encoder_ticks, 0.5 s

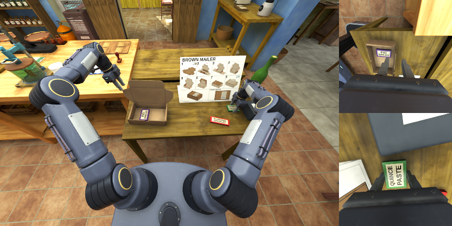R joints 28 62 7 44 -26 68 -108, 603 -470 14, 0 0 -100, -100 -2 0, 60. L joints 21 44 20 50 -18 88 -96, 591 326 217, -1 -27 -96, 100 -1 -1, 34. Torso joints 585. Base. Head 2 54. Camera 47 2 704, 58 2 -82, 4 -100 0
2367,2748,2128,2546,1751,2821,822,60,2281,2547,2272,2614,1847,3051,957,34,585,0,0,2048,2071,2667

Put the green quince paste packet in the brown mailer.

2337,2681,2122,2608,1758,2838,884,57,2282,2547,2272,2614,1847,3051,957,34,585,0,0,2048,2072,2667
